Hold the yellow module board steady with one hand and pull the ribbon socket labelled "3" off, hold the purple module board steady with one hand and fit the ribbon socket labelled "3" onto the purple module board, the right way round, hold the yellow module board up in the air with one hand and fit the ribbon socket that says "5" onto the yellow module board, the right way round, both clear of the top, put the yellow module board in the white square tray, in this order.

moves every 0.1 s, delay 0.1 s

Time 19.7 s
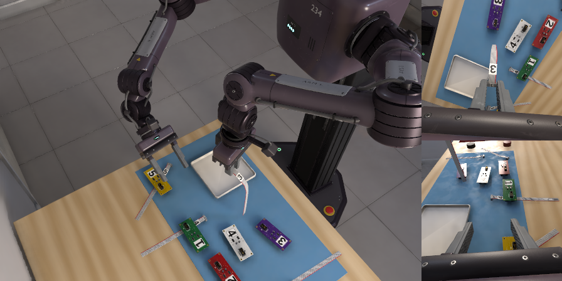C553 R480749404553557437423500436064e477679512 L518718389499600500454500411016e585628357

R537499484500498500500 L541498489500457500500e538502492
R537498485500497500500 L541497490500457500500e539509492
R538498484499497500500 L540498490500457499500e540514493
R537499484499498500500 L539500490500458499500e540518495
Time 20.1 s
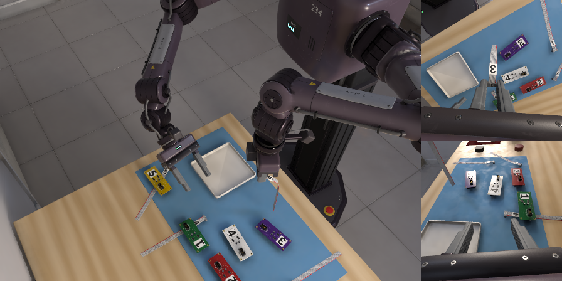C553 R496749396555558440426500433064e479682508 L536717384499600500518500402016e604631354

R537499484500498500500 L535503490500461499500e537519497
R537498485500497500500 L529508489500466500500e532518500
R537499485500497500500 L515523488500477500500
R536499485500497500500 L499537487500488500500
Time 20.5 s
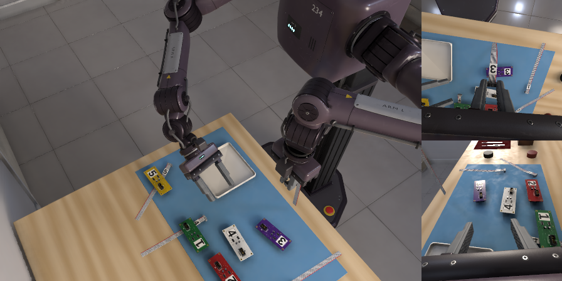C553 R511748390557557441428500430064e481684503 L549719379499600500564501423016e617638354

R534501485 L490545486
R531503486500498500500 L487547486499499500500e479512495
R529507489 L488544489e481517495
R524510491 L491538492e485518496
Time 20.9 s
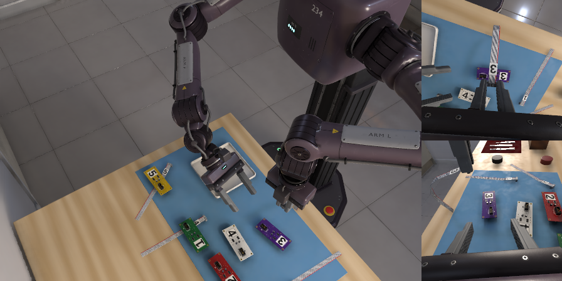C553 R527750382559558444431500427064e486687493 L546741372500600500573500431016e610645351

R519511494 L493530495e487515498
R514509495 L495523497e488513499
R507505498 L497511499e495507499
hold
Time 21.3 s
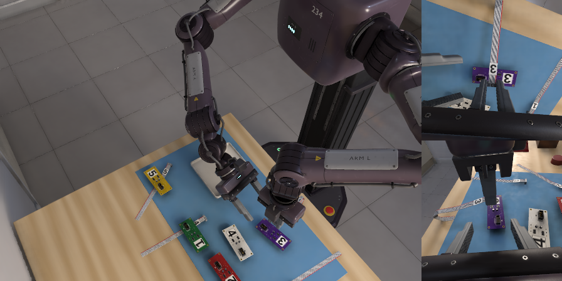C553 R535754378559558444431500427064e490689490 L544753369500600500573500431016e607650351

hold
hold
L500499501
hold
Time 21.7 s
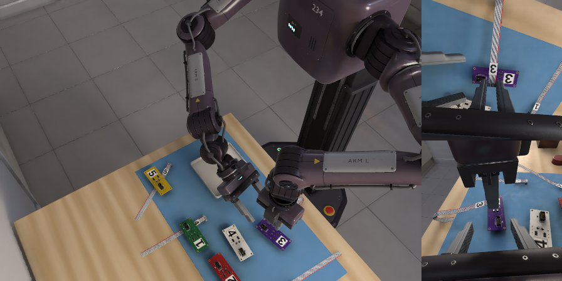C553 R535755379559558444431500427064e490689490 L543753369499600500572500431016e607650351

R499499502
R498499502
hold
hold
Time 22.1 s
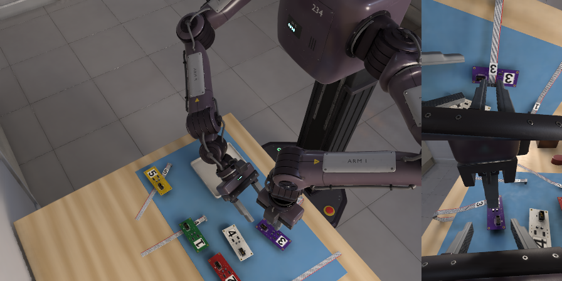C553 R535755379559558444431500427064e490689490 L543753369500600500572500431016e606650351

hold
R502504499500500500490 L496501503
R503509496500501500500 L491502506500501500500
R504514494 L488503507
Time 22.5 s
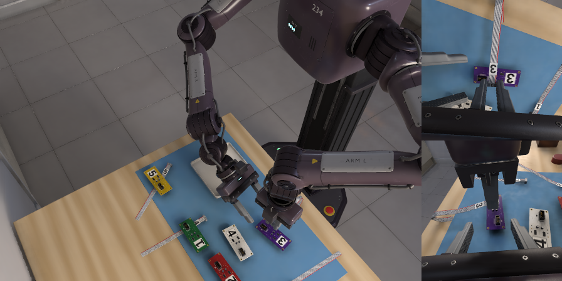C553 R535757378559558444431500428064e491690489 L541754370500600500572500430016e604650351

R504516492499501500500 L489505506500501500500e485507500
R504514493 L493507504e489508500
R505511495500501500500 L497507502e493506499
R504507497 L499506502
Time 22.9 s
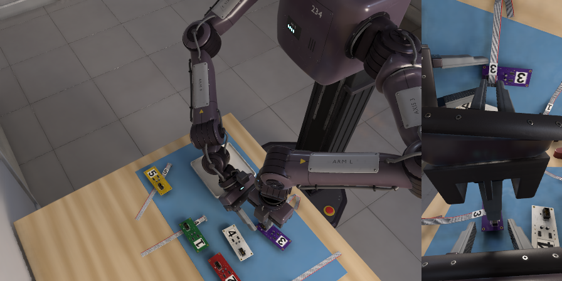C553 R537763374559557443430500429054e496693484 L538757371500600500571500430016e599653351

R503505499 L501505502
hold
L500500501
R500500502500500500460
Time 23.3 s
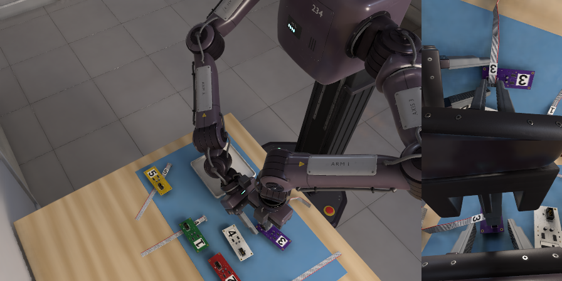C553 R538765373559557443430500429054e497693483 L538759372500600500571500430016e599653351

R500499501500500500460
R501499501500500500460
hold
R500499502500500500461
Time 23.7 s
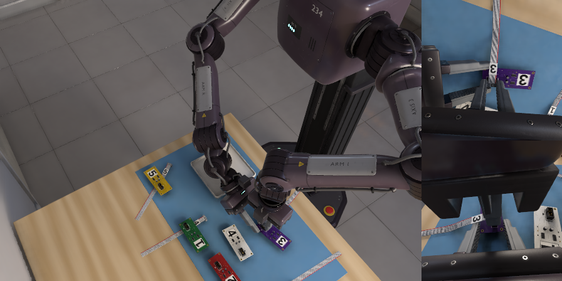C553 R538765373559557443430500429039e497693483 L538759372500600500571500430016e599653351

hold
hold
hold
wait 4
L499499502
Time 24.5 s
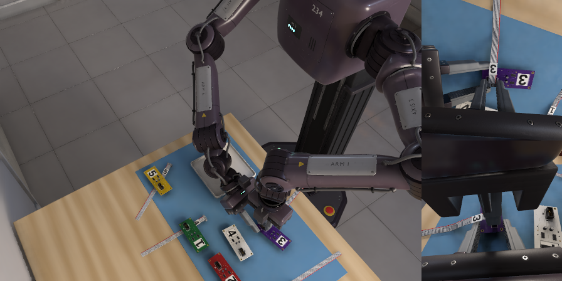C553 R537765373559557443430500429039e497693483 L538759372500600500571500430016e599653351

L498499502
hold
hold
hold
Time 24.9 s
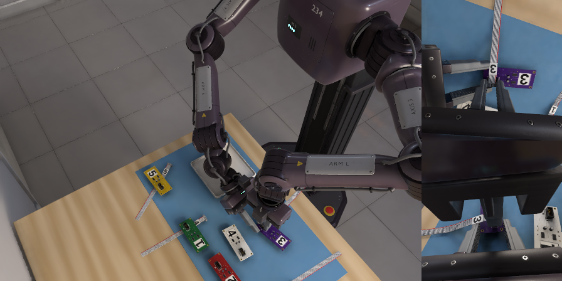C553 R537765373559557443430501429039e497693483 L537759372500600500571500430016e598653351

L501500501
L502500501500500499500
L502500500
L501500500500499500500
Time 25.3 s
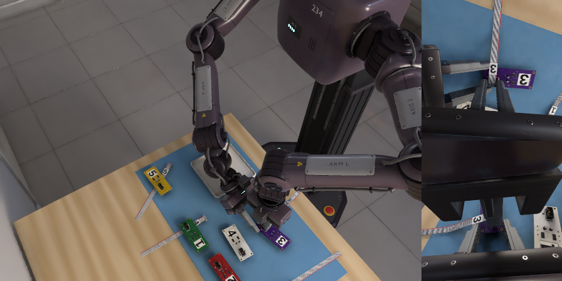C553 R537765373559557443430500429039e497693483 L537759372500600500571500430016e598654351

hold
hold
hold
L500502502
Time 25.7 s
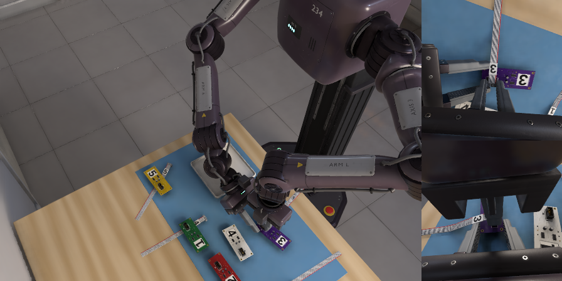C553 R537765373559557443430500429039e497693483 L537759371500600500572500430016e598654351

L500504502501500500500
L501504502503500502500
L501503501503500503500
L501504502498500498500
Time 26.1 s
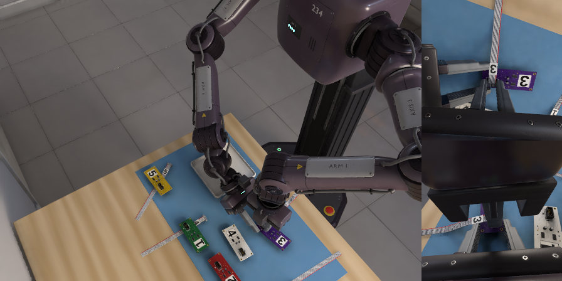C553 R537765373559557443430501429039e497693483 L537760372499600502572502431016e599654351

L500504502493500493500
L500504502499500498500
L501503501506500506500
L501502501504500505500
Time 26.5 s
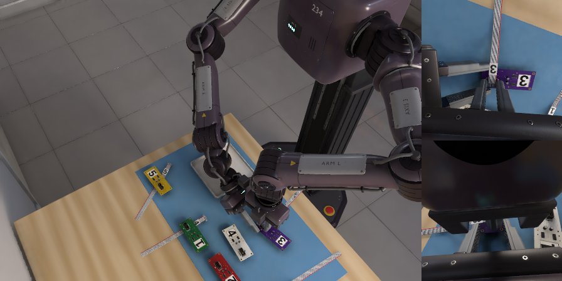C553 R537765373559557443430501429039e497693483 L537761372501600501572500431016e599655351

L501500501499500499500
L500500501497500497500
hold
hold
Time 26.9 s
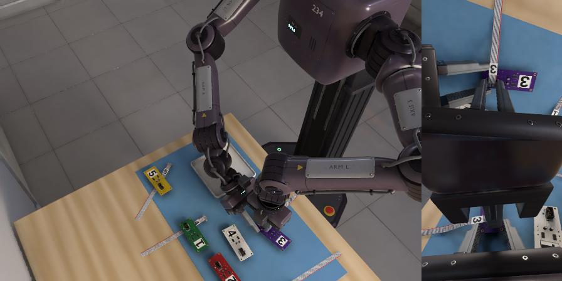C553 R537765373559557443430501429039e497693483 L537761372501600501572500431016e598655351

L501500501
L501500501500500500510
L501500501500500500508
hold
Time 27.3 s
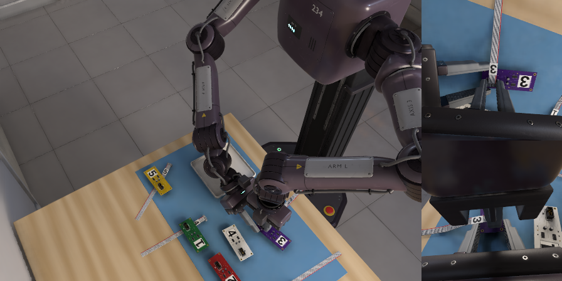C553 R537765373559557443430501429039e497693483 L537761372500600501572500431016e598655351

hold
hold
hold
L500498501
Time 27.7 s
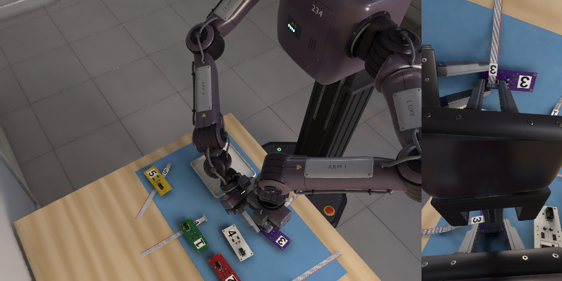C553 R537765373559557443430500429039e497693483 L538761372500600501572500431024e598655351

L499495501500500499500
L499493501
L499495500
L499498500
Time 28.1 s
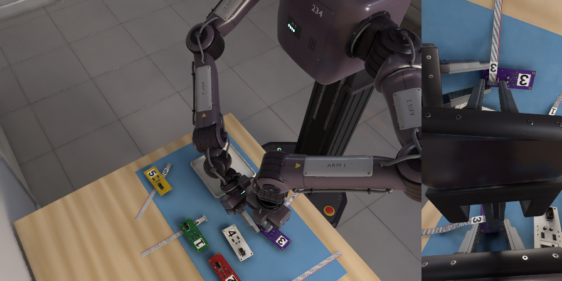C553 R537765373559557443430500429039e497693483 L537759371501600501572500430024e598654351

hold
hold
L500499501500500500485
hold
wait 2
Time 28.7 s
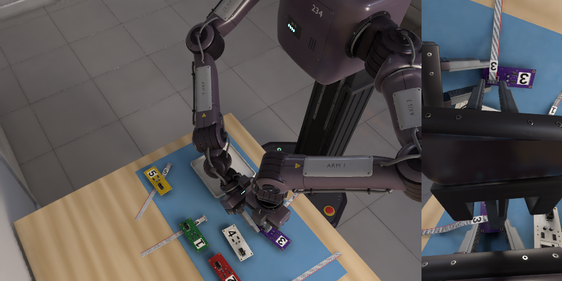C553 R537765373559557443430500429039e497693483 L537759371501600501572500431024e597654351

hold
hold
L501500501
L501506501502500502500
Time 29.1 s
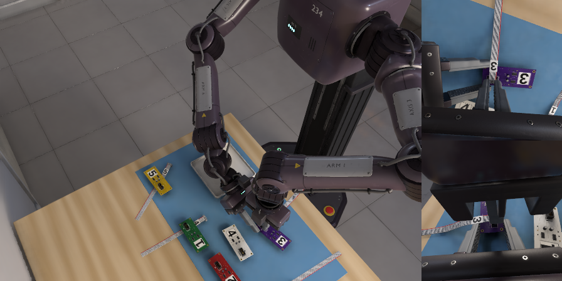C553 R537765373559557443430500429039e497693483 L537759371501600501572500431007e597654351

L501511501503500503500
R501499501 L501510501498500499500
L501511502494500494500
L501510501497500496500
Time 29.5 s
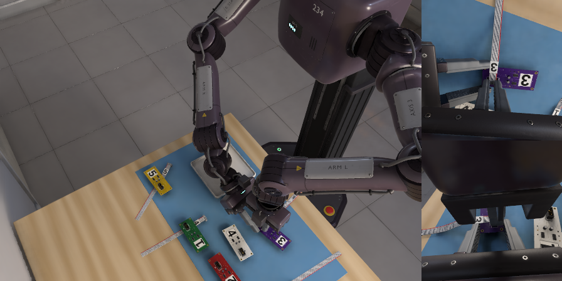C553 R537765373559557443430500429039e497693483 L537761371501600500572499430007e598655351

L502511501502500501500
L502511501e501503500
Le498501500
L502504501
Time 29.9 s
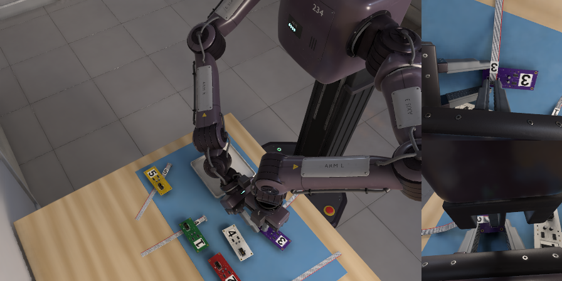C553 R537765373558557443430501429039e497693483 L537761371502600501572499430007e596655351

L502498501500500500520
L502494501
L501493501
L501495502
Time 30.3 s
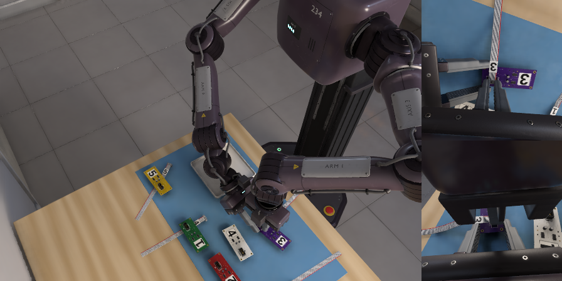C553 R537765373559557443430501429039e497693483 L537760371502600501572499430007e597654351

hold
hold
hold
hold
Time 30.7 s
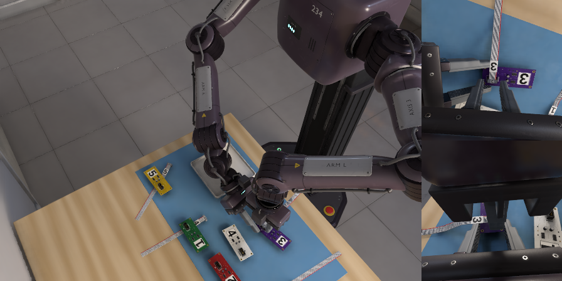C553 R537765373559557443430500429039e497693483 L537759371502600501572499430027e597654351

hold
R500499502499500500519 L501492500500500500503
L503483499
L506475496
L509470493
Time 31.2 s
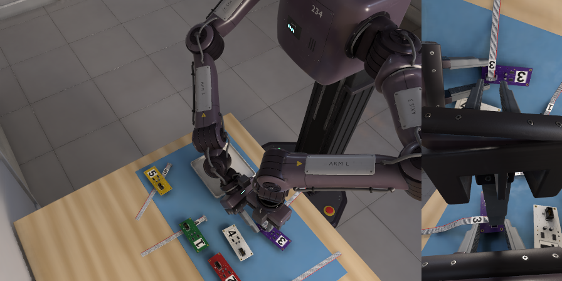C553 R537765373559557442430500429053e497693484 L538755370502600501572499430029e601652351

R499499503 L509471492500505500500
R496497506 L505475495500513500514e508491501
R491491510 L496485503500524500500e495490500
R487484514 L487495510499533500500
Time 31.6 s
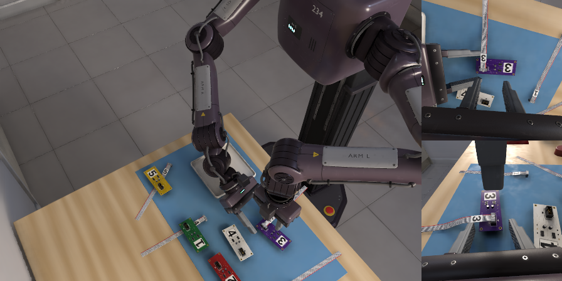C553 R536764375559557442430500429058e495693486 L540743367501600501561500421044e605648351

R485473515 L483501514499538500500
R483466514500501500506 L481503515500540500500
R474469516 L482502516500541500500e472495503
R463477519499502499500 L482502516500542501500e473494504
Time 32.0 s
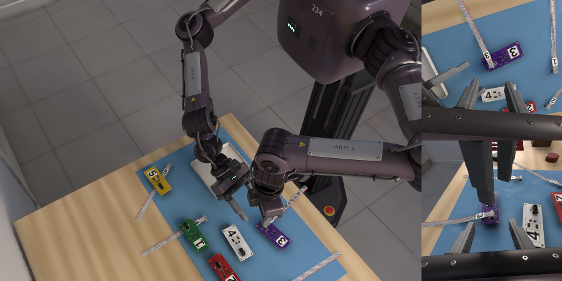C553 R528752381558557442429500429058e486687495 L532744373501600500507500400044e594646351

R452484522498503498500 L481502515500541501500e475497504
R445489524498504498500 L482503516500541500500e474497505
R443491525499504499500 L482503516500541500500e474496506
R443491525499504499500 L481502515500541500500e473494508
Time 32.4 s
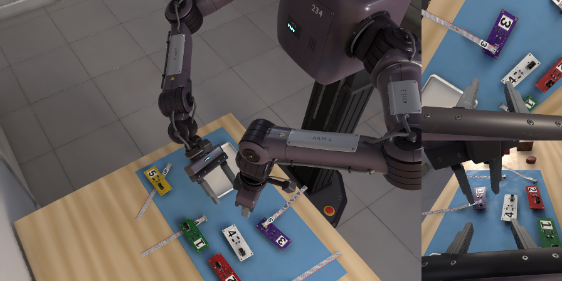C553 R506746390556555438425500433064e479682507 L524745379501600500445500416044e584645353

R443491524498504498500 L482502516500541500500
R445493525498504498500 L482502516500541501500
R448495523498503499500 L482503516501541501500
R453502521499503499500 L482503515500541500500e474495512
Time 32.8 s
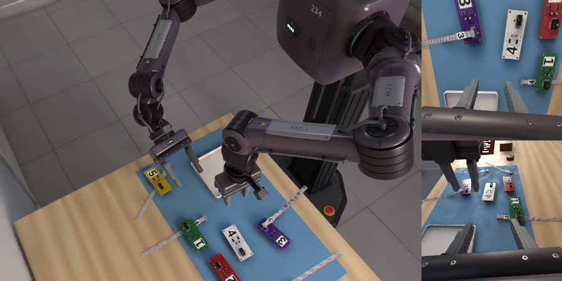C553 R480743401553552433421500438064e476678514 L515747386500600500406500465044e573643357

R462513517499502500500 L482502515500541500500e472493515
R472524513499501500500 L482502515500540500500
R481526509 L485502513500535501500
R487521506 L489501510500527501500
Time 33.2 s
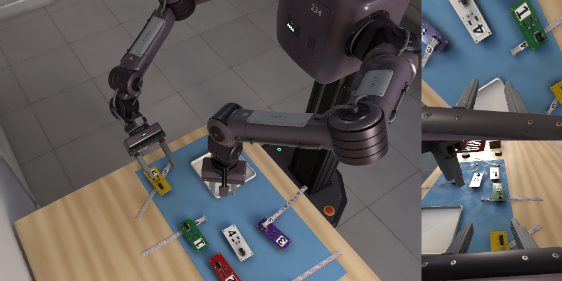C553 R464750407552550431420500440064e478679508 L507748392500600500403500526044e563640363

R494511504 L495500505500515500500
R500503502 L499500502
hold
hold
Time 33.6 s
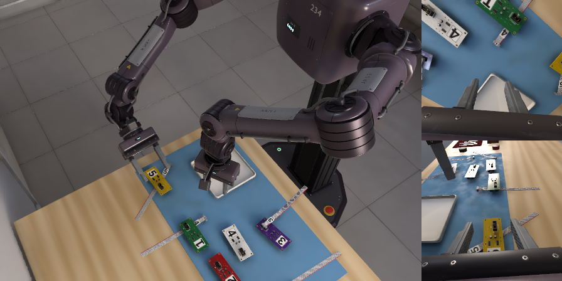C553 R461754408552550431420500440064e479679505 L505749394500600500410500544044e561640364

hold
hold
R503499501 L501499500
L502499500
hold
